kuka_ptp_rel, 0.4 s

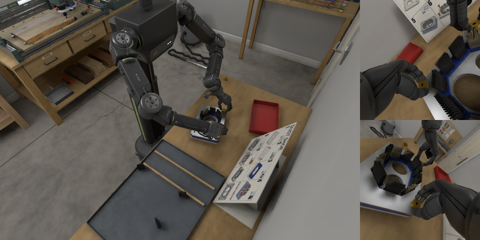R joints 60 28 -87 59 112 -51 -76, 548 -106 906, 0 1 -100, 2 100 1, 20, tips 12 24 104, 20 57 106, 5 56 106, -8 36 47, -18 36 43. L joints 39 29 -75 100 7 -78 81, 484 76 906, 1 2 -100, -99 -13 -1, 19, tips 14 -23 104, 21 -54 106, 5 -56 106, -9 -36 47, -18 -35 43. Torso joints 884. Base. Camera 823 -736 1873, -41 48 -78, 80 59 -5

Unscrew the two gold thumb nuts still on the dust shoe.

R: PTP_REL {A1 5.54, A2 6.60, A3 -11.59, A4 16.79, A5 -23.37, A6 19.97, A7 51.19}
R: GRIP(30.8)
R: SET_thumb({thumb_x -0.3, thumb_y -7.0, thumb_z 0.2})
R: SET_index({index_x 0.1, index_y 4.0, index_z 0.1})
R: SET_middle({middle_x 0.0, middle_y 5.7, middle_z 0.3})
R: SET_ring({ring_x 0.1, ring_y -1.1, ring_z 3.2})
R: SET_little({little_x -0.3, little_y -1.0, little_z 2.0})
L: PTP_REL {A1 8.32, A2 8.47, A3 -6.58, A4 1.06, A5 16.60, A6 23.87, A7 -28.27}
L: GRIP(28.2)
L: SET_thumb({thumb_x 0.1, thumb_y 4.9, thumb_z 0.0})
L: SET_index({index_x 0.2, index_y -7.4, index_z 0.0})
L: SET_middle({middle_x 0.1, middle_y -3.9, middle_z 0.3})
L: SET_ring({ring_x 0.2, ring_y 0.7, ring_z 2.2})
L: SET_little({little_x -0.4, little_y 1.0, little_z 2.6})
